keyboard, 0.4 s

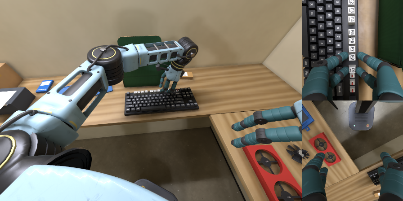R 234 220 69, 0 100 0, -91 0 42, 112, tips 19 -66 131, 19 66 131, -19 66 131, -19 -66 131. L 71 429 441, -30 95 -2, -8 -1 100, 17, tips 19 17 131, 19 -16 131, -19 -15 130, -19 15 130. Base. Camera 1475, 0 77 64, 100 0 0

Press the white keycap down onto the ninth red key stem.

L> a1 r7 s1 x10 thumb 0 -5 0 index 0 5 0 middle 0 3 1 ring 0 -3 1
